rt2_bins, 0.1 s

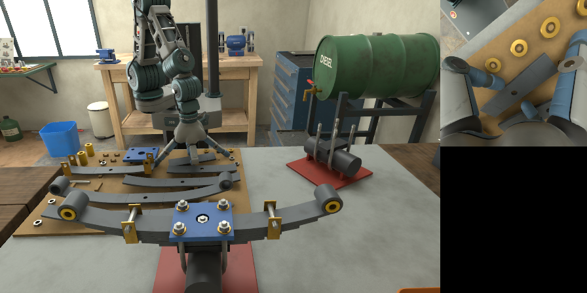R 414 81 4, 0 0 -100, 98 21 0, 46, tips 0 -32 128, 125 0 138, 0 33 128, -124 0 138. Base. Camera 1218 165 487, -89 2 -46, 3 100 -2

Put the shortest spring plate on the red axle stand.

0 128 128 127 128 128 128 182 128 128 128 128 128 128 128 128 128 128 128 128 128 128 128
